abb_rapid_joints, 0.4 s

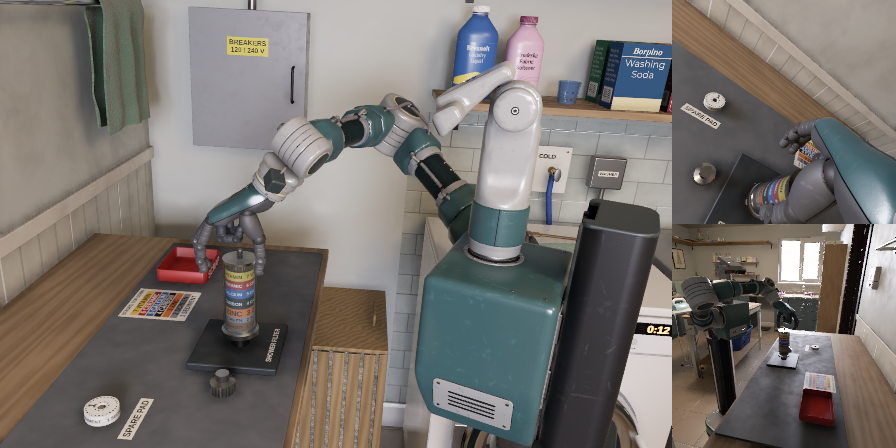R joints 123 27 -91 116 87 -77 73, 439 69 192, -1 1 -100, 94 35 0, 71, tips 15 4 125, 23 90 126, 6 90 125, -10 40 66, -22 39 60. Torso joints 589. Base. Camera -74 754 580, 41 -84 -34, -89 -45 5
MoveAbsJ [122.6,26.8,-90.6,116.1,87.5,-77.1,73.0], vmax, fine, tool0;
g_MoveTo 71.1;
Set_thumb [14.7,3.9,124.5];
Set_index [23.5,90.0,125.6];
Set_middle [6.2,90.0,125.4];
Set_ring [-9.9,40.0,66.0];
Set_little [-21.6,39.0,59.7];
Set_torso [589.0];
Set_base [0.0,0.0,0.0];

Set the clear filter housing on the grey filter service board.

MoveAbsJ [124.6,32.8,-90.0,114.0,90.8,-79.2,66.8], vmax, fine, tool0;
Set_thumb [14.7,4.0,124.5];
Set_index [23.4,90.2,125.6];
Set_middle [6.1,90.2,125.4];
Set_ring [-9.9,40.1,65.8];
Set_little [-21.4,39.0,59.8];
Set_torso [589.9];
Set_base [0.0,-0.1,0.0];
